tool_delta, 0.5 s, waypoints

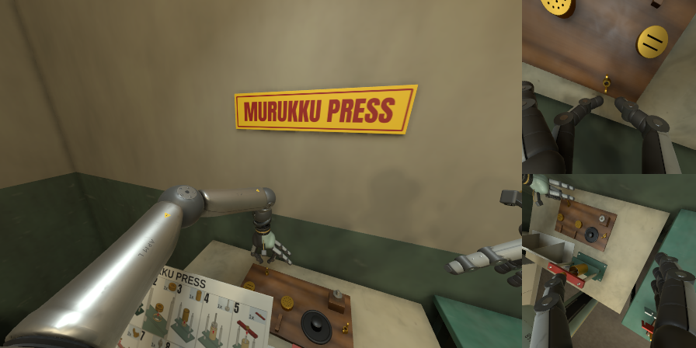R 408 270 236, -30 91 29, 95 29 7, 126, tips 0 -75 145, 23 74 147, 0 74 147, -23 74 147. L 16 579 575, 6 100 1, -100 6 7, 16, tips 0 18 145, 23 -102 130, 0 -16 146, -23 -103 129. Base. Head 22 19. Camera 1416, 0 32 95, 100 0 0

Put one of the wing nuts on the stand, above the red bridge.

R500500500500500500500 L498495525500500500501t500500500i500499499m500499500r500501500 B501500500
